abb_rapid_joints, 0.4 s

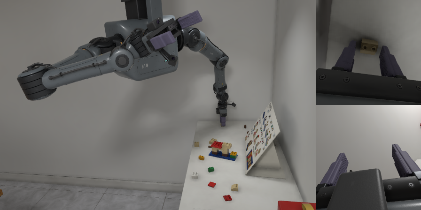R joints 69 68 -64 131 19 -60 85, 583 -264 808, 97 -3 23, 6 -93 -36, 94. L joints -11 63 -110 44 30 14 -21, -107 681 25, 0 0 -100, 77 -64 0, 50. Torso joints 611. Base. Camera 1076 -701 848, -78 53 -34, 59 80 -10
T_ROB_R: MoveAbsJ [69.4,67.8,-63.7,131.5,19.1,-60.2,85.3], vmax, fine, tool0;
T_ROB_R: g_MoveTo 94.0;
T_ROB_L: MoveAbsJ [-11.1,63.2,-110.5,43.9,30.0,13.8,-21.4], vmax, fine, tool0;
T_ROB_L: g_MoveTo 49.8;
Set_torso [610.9];
Set_base [0.0,0.0,0.0];

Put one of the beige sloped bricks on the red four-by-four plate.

T_ROB_L: MoveAbsJ [-11.7,61.4,-109.8,41.2,29.7,14.4,-20.8], vmax, fine, tool0;
T_ROB_L: g_MoveTo 40.8;
Set_base [0.0,-0.3,0.0];
